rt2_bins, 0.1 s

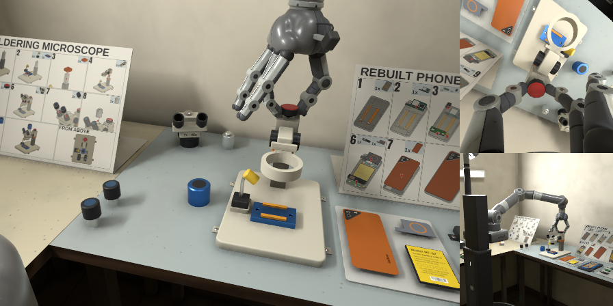R 634 -258 206, 0 0 -100, -43 91 0, 31, tips 0 -28 176, 30 106 172, 0 26 178, -30 98 176. Base. Camera 33 -235 407, 87 13 -47, 18 -98 5

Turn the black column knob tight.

0 128 128 128 128 128 134 227 128 122 130 128 127 129 128 136 131 128 128 128 128 128 128
